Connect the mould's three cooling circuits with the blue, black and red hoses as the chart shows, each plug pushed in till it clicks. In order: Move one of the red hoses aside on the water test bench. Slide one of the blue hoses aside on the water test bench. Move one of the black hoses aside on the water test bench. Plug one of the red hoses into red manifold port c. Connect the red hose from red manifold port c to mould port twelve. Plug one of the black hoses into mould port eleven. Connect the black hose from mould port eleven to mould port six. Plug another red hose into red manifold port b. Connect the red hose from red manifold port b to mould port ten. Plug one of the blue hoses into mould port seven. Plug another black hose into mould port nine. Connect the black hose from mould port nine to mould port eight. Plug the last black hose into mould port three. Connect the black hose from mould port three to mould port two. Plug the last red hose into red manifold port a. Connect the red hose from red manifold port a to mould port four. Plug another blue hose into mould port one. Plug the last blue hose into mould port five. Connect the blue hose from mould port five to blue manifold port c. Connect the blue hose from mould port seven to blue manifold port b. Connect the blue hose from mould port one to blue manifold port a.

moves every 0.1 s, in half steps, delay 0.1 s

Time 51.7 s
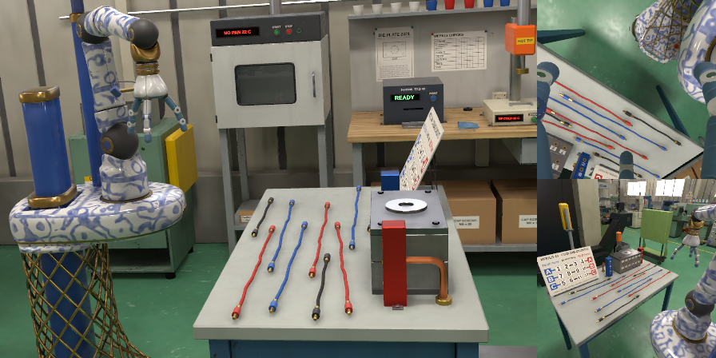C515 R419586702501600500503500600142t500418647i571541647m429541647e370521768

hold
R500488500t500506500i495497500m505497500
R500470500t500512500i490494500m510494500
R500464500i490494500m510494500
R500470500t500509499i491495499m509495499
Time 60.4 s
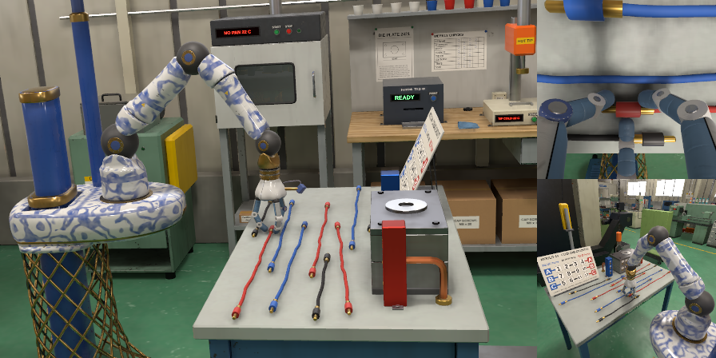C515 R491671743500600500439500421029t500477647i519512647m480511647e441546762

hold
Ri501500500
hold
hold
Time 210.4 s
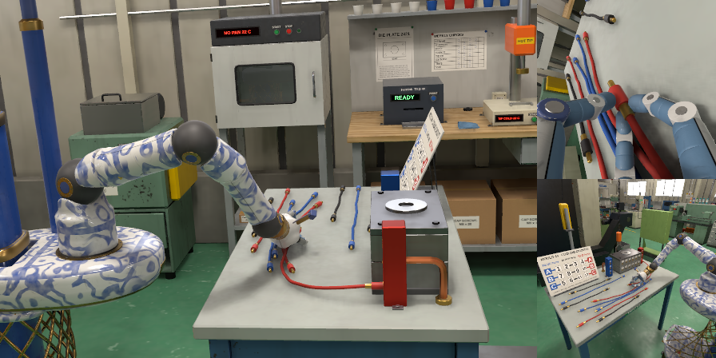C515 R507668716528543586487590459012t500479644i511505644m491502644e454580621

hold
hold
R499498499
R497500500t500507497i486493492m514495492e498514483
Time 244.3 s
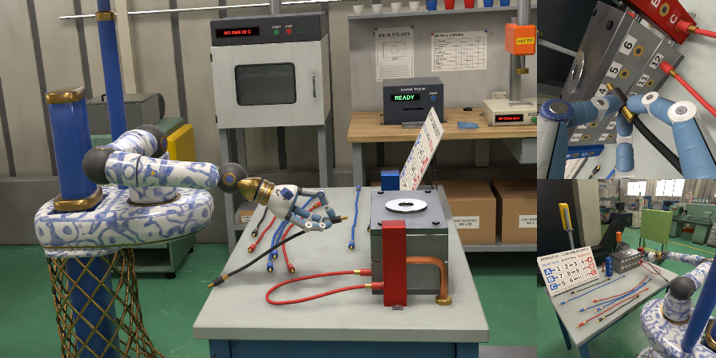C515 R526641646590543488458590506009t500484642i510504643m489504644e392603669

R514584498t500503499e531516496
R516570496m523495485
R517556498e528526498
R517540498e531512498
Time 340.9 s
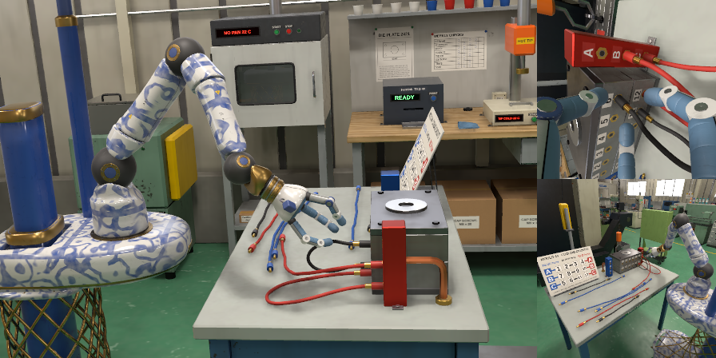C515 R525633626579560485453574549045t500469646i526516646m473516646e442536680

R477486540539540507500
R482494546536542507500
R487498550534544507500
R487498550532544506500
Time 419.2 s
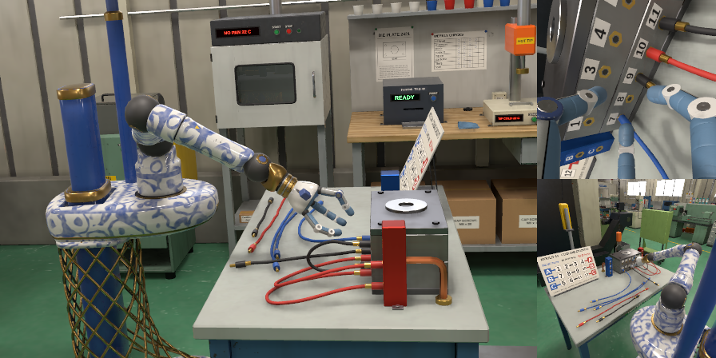C515 R534642673578558478449580532048t500468647i528516647m473516647e413569699

R471456524529546511500
R472456526526548511500
R472462529525548510500e507446537
R472470531525548507500e507456534
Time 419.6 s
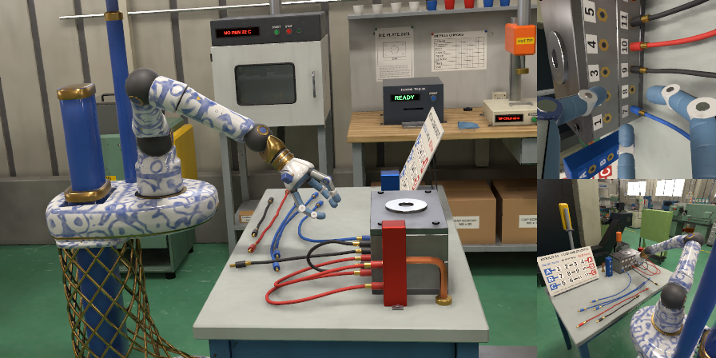C515 R527633678564569466462567564048t500468647i528516647m472516647e414555707

R472482537524550505500e513462532
R471492545522550504500e516468529
R473496547527548503500e515476525
R474498546530546503500e512482519
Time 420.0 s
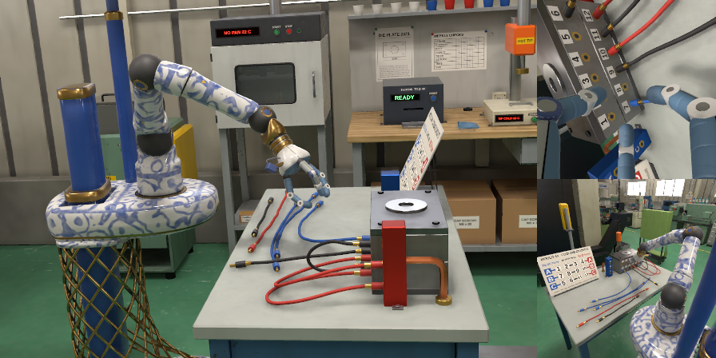C515 R520631687549577460488552585048t500468647i528516647m472516647e416548714

R475498544531546501500e508486514
R475500544533544500500
R474500543532544503500
R474498543532546503500
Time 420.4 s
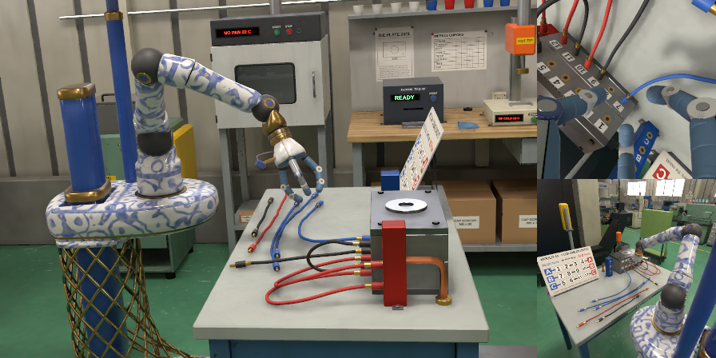C515 R514631696536586465518531593048t500468647i528516647m472516647e417545717

R474498543530548503500
R474498543528548504500e508494509
R475500544527548505500e510496507
R476500541525550507500e512494510
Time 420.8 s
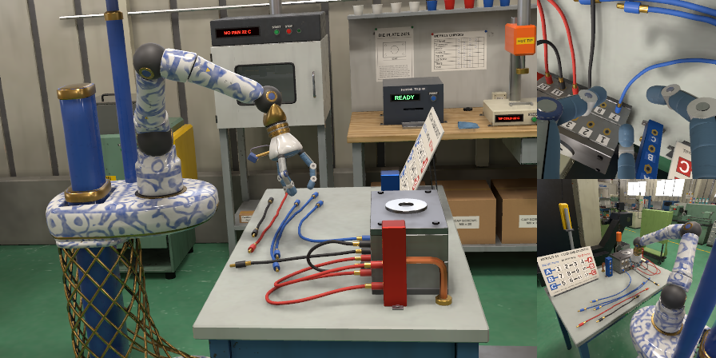C515 R509631706523593473550512586048t500468647i528516647m472516647e418543720

R476500541522550507500e514494512
R474500543521550508500e514494512
R474498543519552509500e516494512
R476498541518552511500
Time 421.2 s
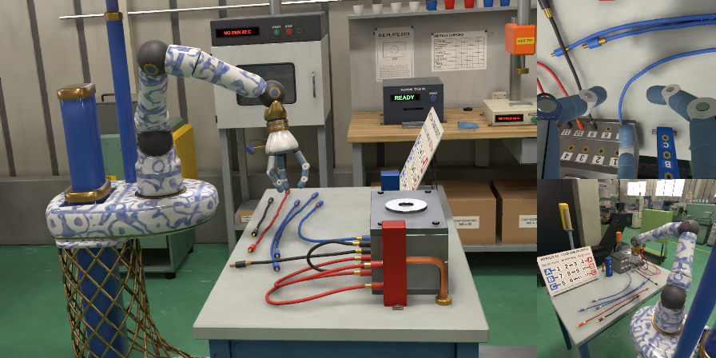C515 R503631715510598481578504562048t500468647i528516647m472516647e421541723

R474500543516552512500
R474500543515552513500
R476500541511552515500
R476498541509552516500
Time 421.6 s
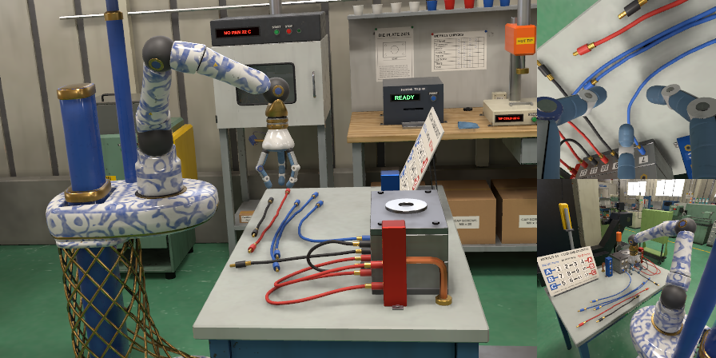C515 R497631725495599491596507528048t500468647i528516647m472516647e424538727

R476500541509550516500e515500508
R476500539508544514500e513500505
R474500543505532512500e504492513
R473500547504520507500e495486518
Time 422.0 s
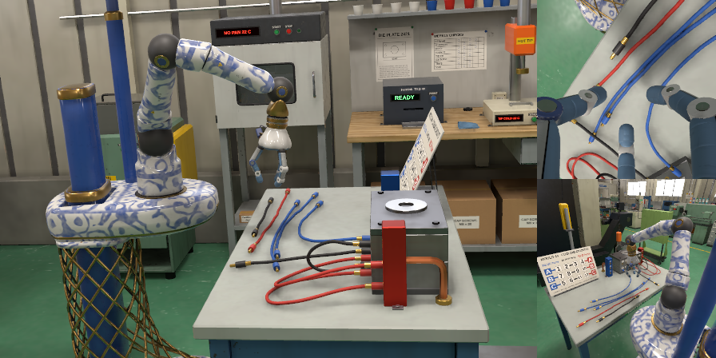C515 R491631734484599499599516497048t500468647i528516647m472516647e427537730

R476500539e491486517
R483498526e491490514
R489500515e495496507
hold
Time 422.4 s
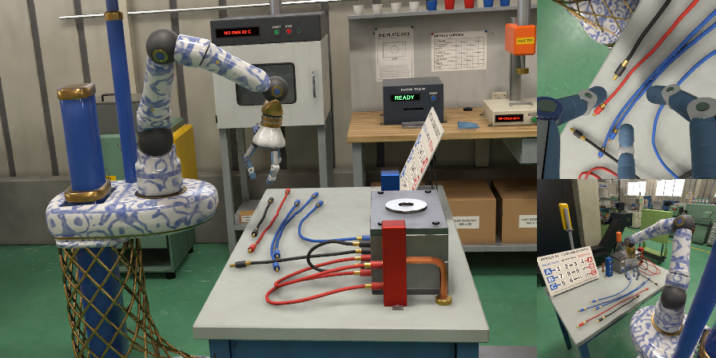C515 R487631741482598501598518493048t500468647i528516647m472516647e425535733

R500500500500500500500
hold
hold
B500496500
B499489500
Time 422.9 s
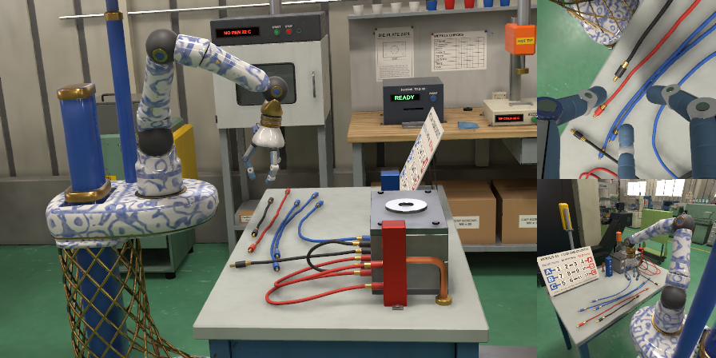C515 R487631740482598501598518493048t500468647i528516647m472516647e425535732

B498482500
B497475500
B496468500
B495462500
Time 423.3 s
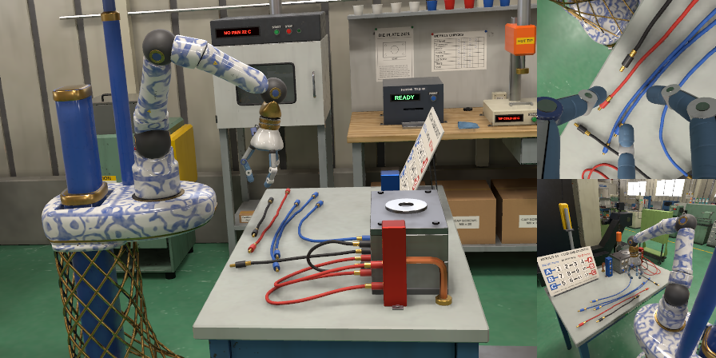C515 R485631730482598501598518493048t500468647i528516647m472516647e423535722

B495458500
B495454500
B494452500
B494450500
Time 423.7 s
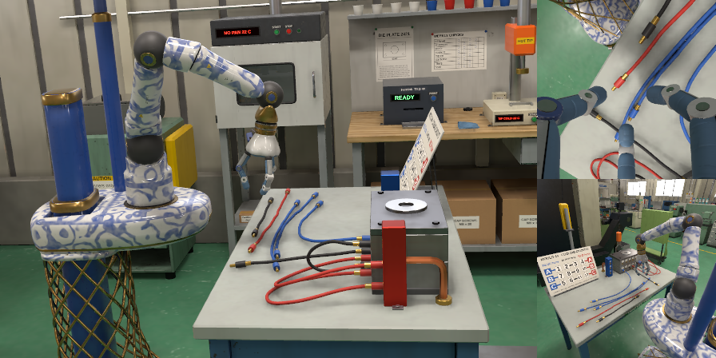C515 R483631710482598501598518493048t500468647i528516647m472516647e421535702

B494450500
B494452500
B494454500
B495457500
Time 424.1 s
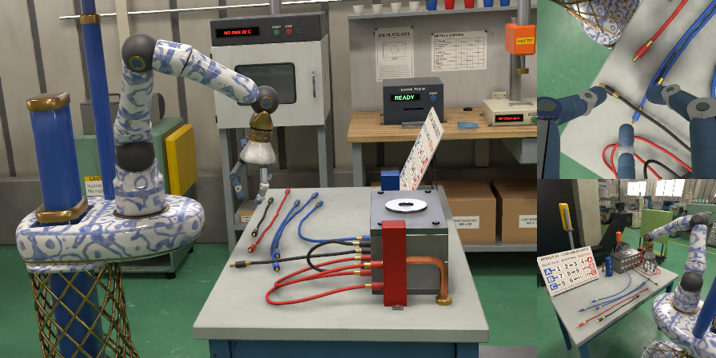C515 R480631689482598501598518493048t500468647i528516647m472516647e418535681

B496462500
B496468500
B497474500
B498481500
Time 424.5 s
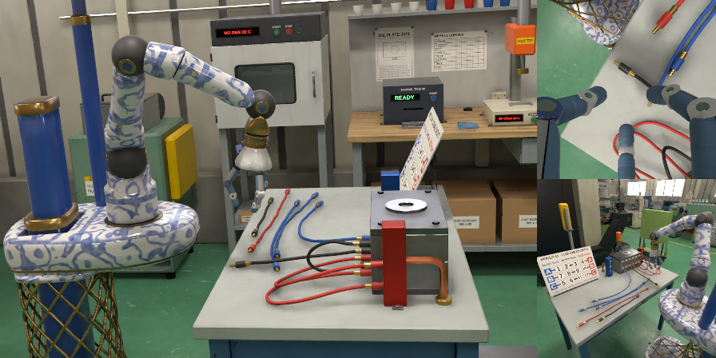C515 R478631674482598501598518493048t500468647i528516647m472516647e416535667

B499489500
hold
hold
R499516501
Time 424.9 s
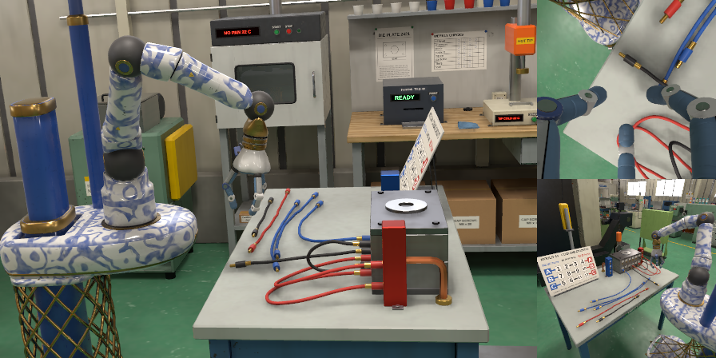C515 R477631672482598501598518493048t500468647i528516647m472516647e415535664

R497536500
R496552498
R494562500
R492572500
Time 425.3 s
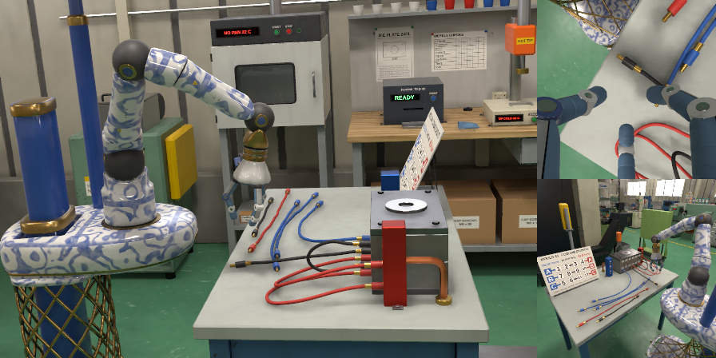C515 R477642672482598501598518493048t500468647i528516647m472516647e419538661

R492576500e525530471
R494566500
R494554500
R496538501
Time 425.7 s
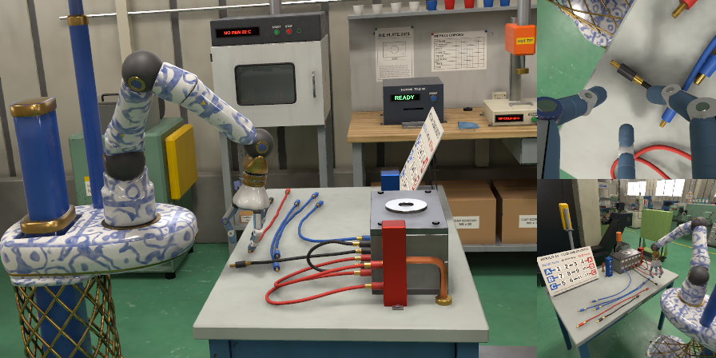C515 R475657671482598501598518493048t500468647i528516647m472516647e425544656

R497526500
R499514499
R500504500501500499500
hold
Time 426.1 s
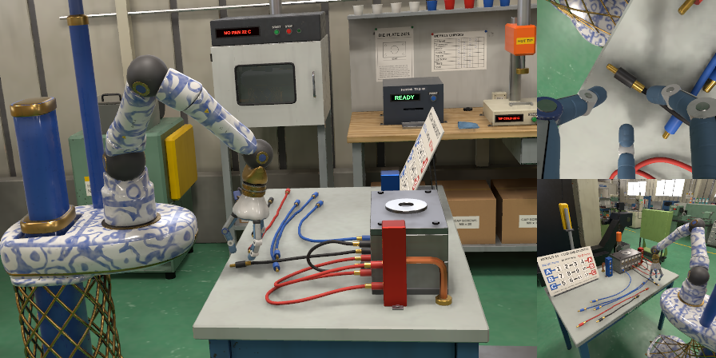C515 R475661671482598501598518493048t500468647i528516647m472516647e426546655

hold
R495508507
R494520514499502499500
R495528515
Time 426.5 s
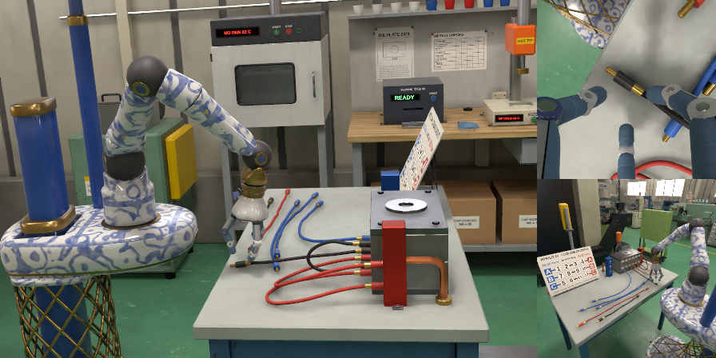C515 R474663673483599501598517492048t500468647i528516647m472516647e427546655

R495530513
R495524507
R499516501
hold
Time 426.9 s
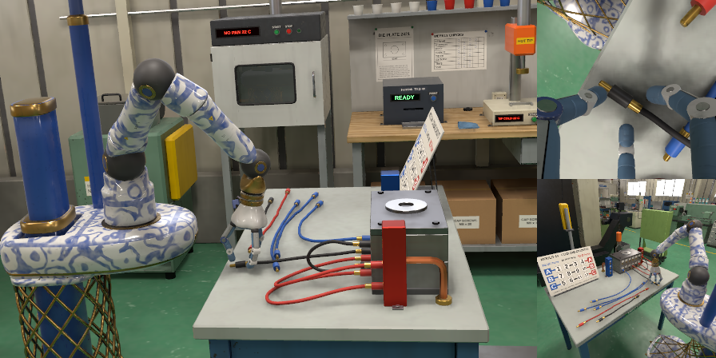C515 R473668675483599501598517492048t500468647i528516647m472516647e431548654

hold
hold
R500500500
R500506500
R499510501
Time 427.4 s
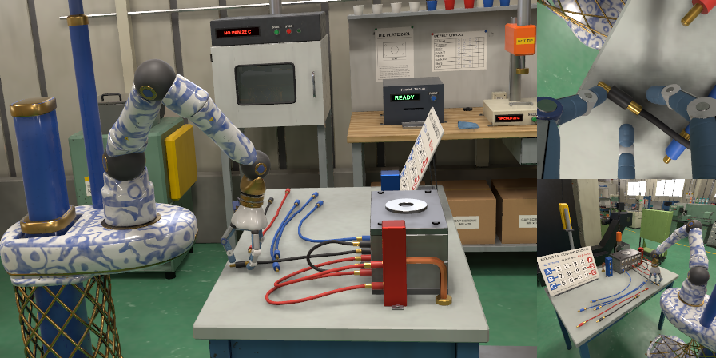C515 R473668675483599501598517492048t500468647i528516647m472516647e431549654

R499510501
R500506500
R500506500
hold
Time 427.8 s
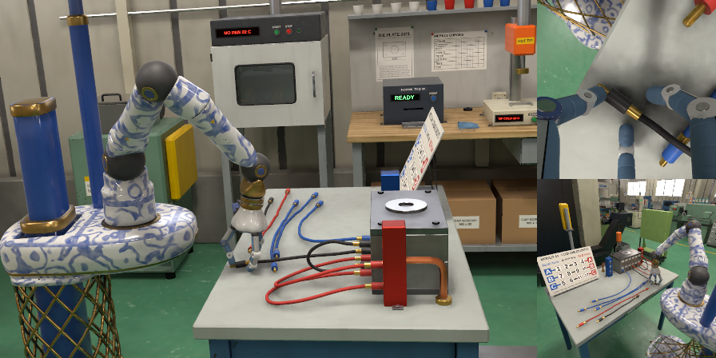C515 R473670675483599501598517492048t500467647i528516647m472516647e432549654

hold
Rt500502500
hold
hold
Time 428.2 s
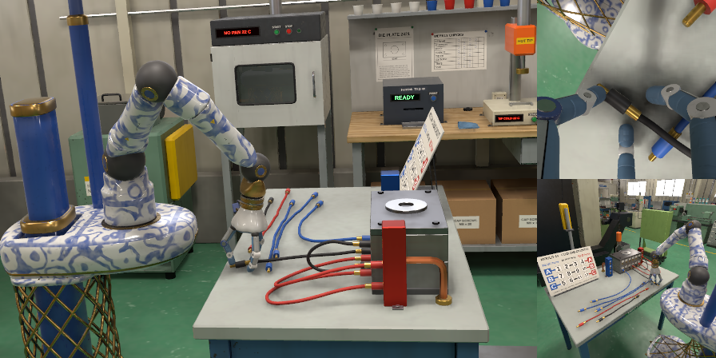C515 R473670675483599501598517492048t500467647i528516647m472516647e432549654

hold
Rt500502499
Ri500501500
Rm500501500
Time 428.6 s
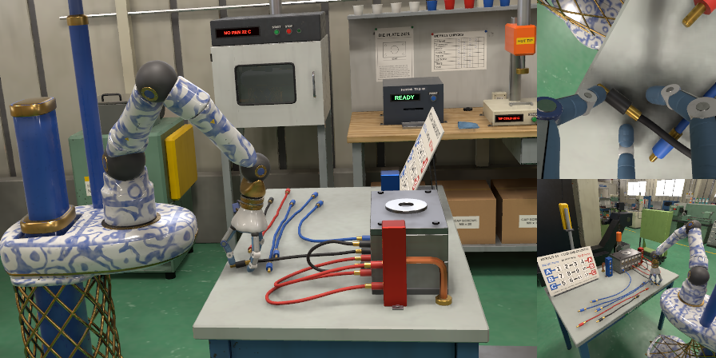C515 R473670675483599501598517492048t500467647i528516647m472516647e432549654

hold
Rt500503500
Rt500501500i498499500m502499500
R501506499500502503500t500499500i493496500m507496500
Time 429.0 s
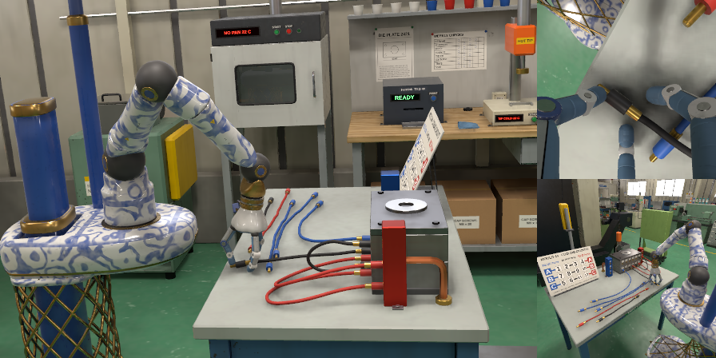C515 R473670675483599501598517492048t500468647i528516646m472516646e432549654

R501506499500502506500i490494500m510494500
R500506500501500507500i490495500m510494500
R500504500501500507500i490495500m510495500
R500504500500500506500i491495500m510495500
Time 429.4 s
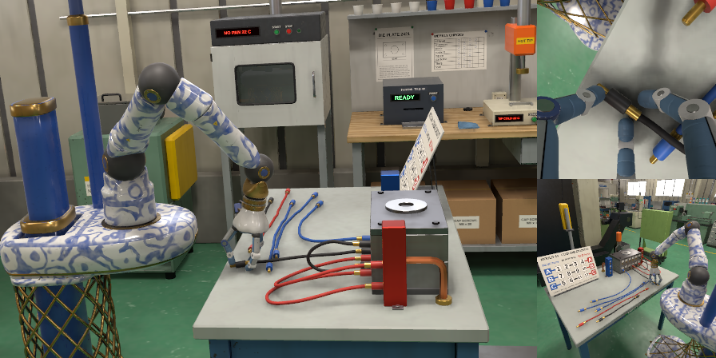C515 R474670675479598502597521491033t500466646i517510646m483509646e433551654

R500504500500500506500t500501500i499500500m500501500
R500502500500500506500t500505499i499500498m502500498
R500502500500500506500t500508498i496498496m504498496
R503502500500500506500t500509497i494497496m506497496
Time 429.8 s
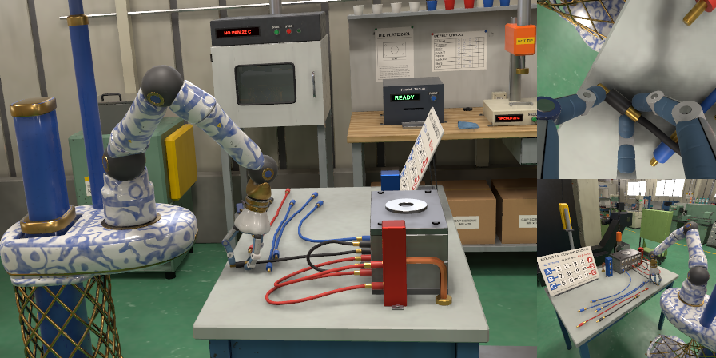C515 R473671675475597502596525491025t500468646i513508644m487507644e435552654

R503500500501500507500t500509498i494496497m506496497
R503498500501502510500m505497498
R504498499501502516500
R504498499502500523500
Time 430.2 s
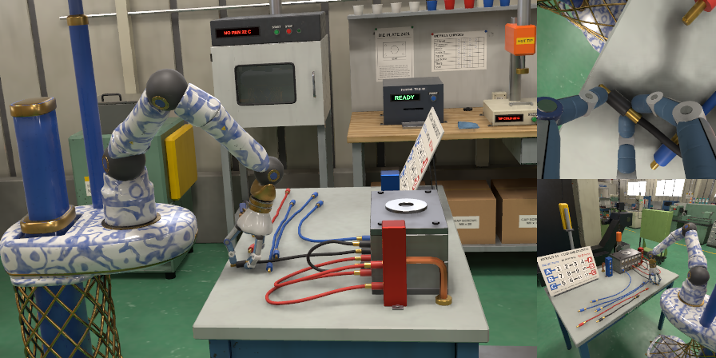C515 R474670675468595503594533491023t500469646i513508644m489507644e439555653

R506496500503500530500
R508496500503500533500
R508500500503500536500
R507500499503498536500t500506499i493497498m506497498e551562505
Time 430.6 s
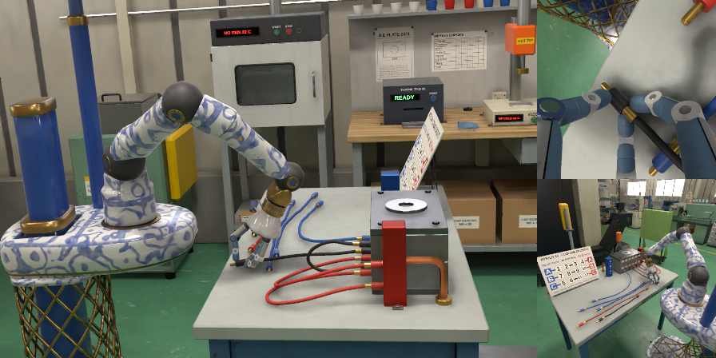C515 R474670675446584505584554492017t500476645i512505643m489505643e448565654

R506500500503498536500i492498497m507498497
R506500500501500537500m508498497
R508500500501500537500i492498497
R507502499503500536500i492499497
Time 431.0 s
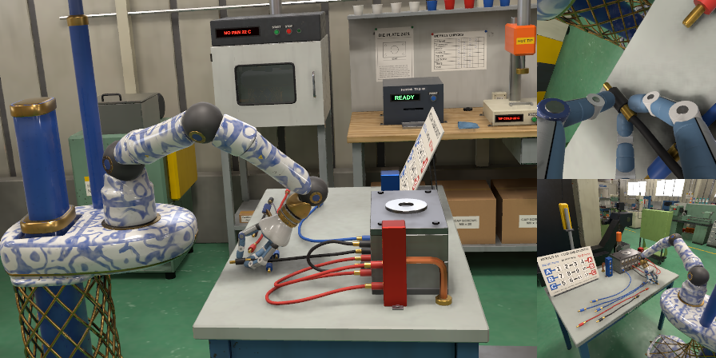C515 R475669675425566507566575494014t500478645i511504644m490504644e459578657

R506502500503500536500m508499497
R506500500502498531500t500502499i493498497m507498497
R504498502502498526500
R501496501501500518500t500504498i493496497e520528522
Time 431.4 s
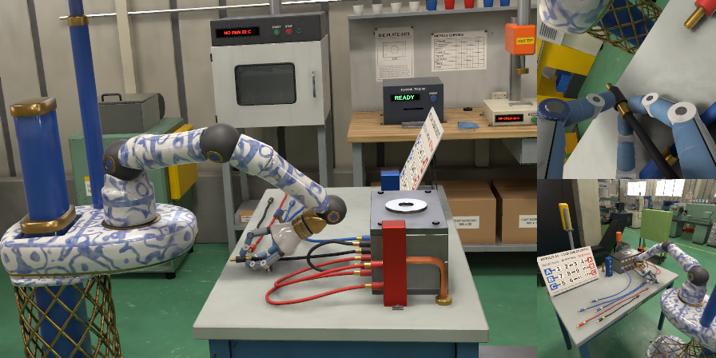C515 R476668675412547508547588496012t500478645i510504644m492504643e466591661

R501498499501500513500m505497498
Rt500504499
Ri494497497
Rm506497497
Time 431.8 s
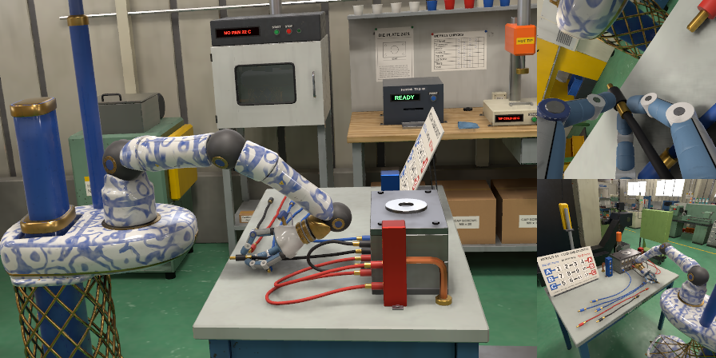C515 R476668674410542508542591496011t500479645i509504644m491503644e467593664

hold
Rt500506498i491495495m509495495e503496506
R500498500t500514494i482490488m518490488
R500494500499500501500t500520489i476486480m524487480e505490512
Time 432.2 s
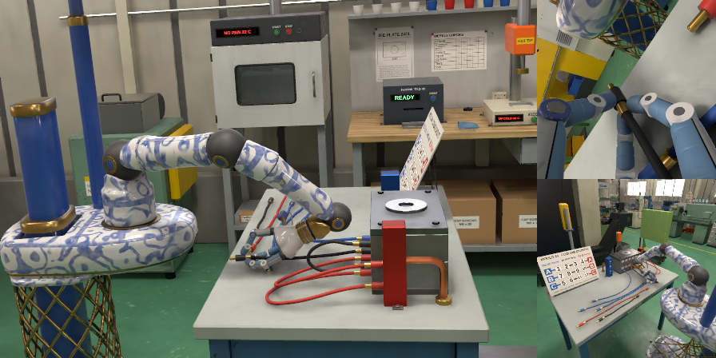C515 R476668675410542508542591496009t500480645i509503644m492503644e468593664

R501492499i476486480e505488514
R500490500m523487481e504488510
R500486500i477487482m522487482e500486506
R503480500
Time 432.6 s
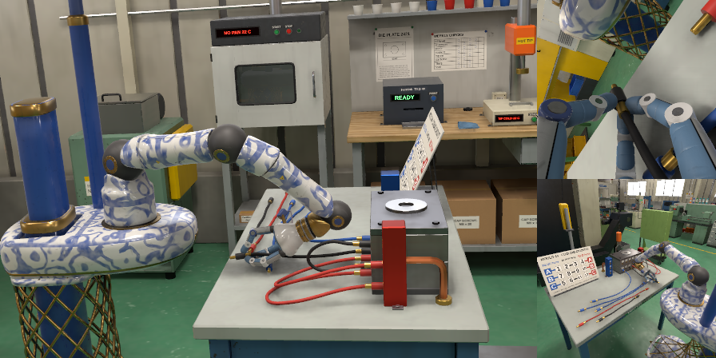C515 R476666675409542508542591496007t500480644i508503643m493502643e468590666

R507476502
R513472502
R521464505
R528456510499504499500e510476532
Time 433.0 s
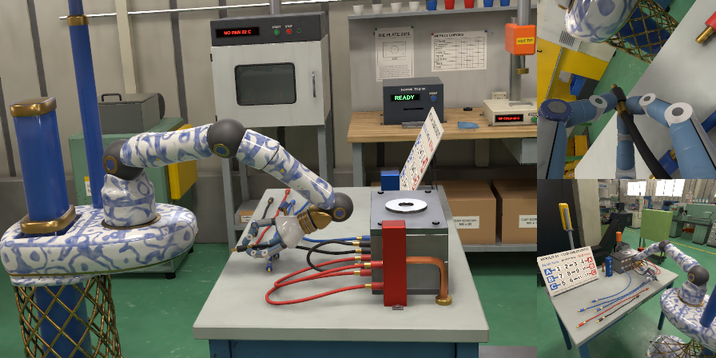C515 R478659675410542508542591496007t500480644i508503643m493502643e468587668

R530462515498514491500e504468528
R529474520495524483500
R522484515494532479500
R518488513491538476500i478486482m521486483
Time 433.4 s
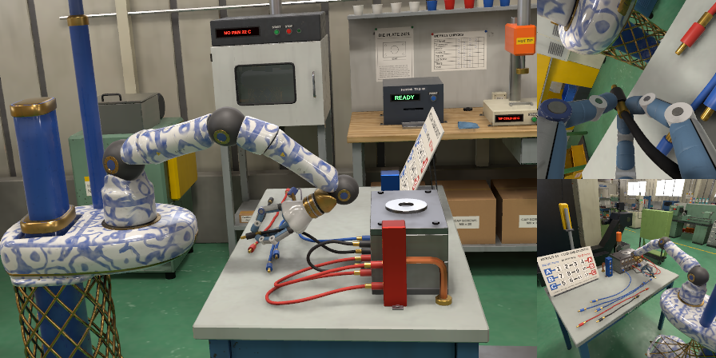C515 R484653679417552520550585485007t500480644i508502643m493502643e467579670

R514490512491540476500t500520490i475488481m524488481
R514490512491540476500
R514490512491540476500
R515490513488542478500
